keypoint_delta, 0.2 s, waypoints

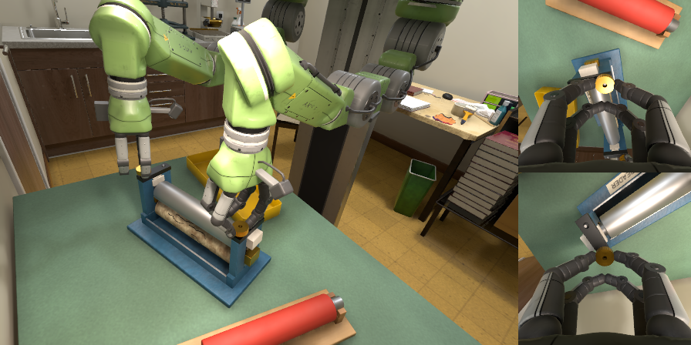R -216 319 464, -6 100 -3, 42 0 -91, 21, tips 18 -18 146, 18 19 146, -18 6 141, -18 -5 142. L -7 319 341, -4 100 6, -76 0 -65, 21, tips 18 18 146, 18 -18 146, -18 -5 141, -18 5 141. Base. Camera 1336, 6 54 84, 99 -11 0

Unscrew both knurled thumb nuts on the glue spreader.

R503499497501500472509500514t500518492i500474489m500489494r500511495 L498500496517500497475500492t500473487i500537480m500522487r500479487 B500500500
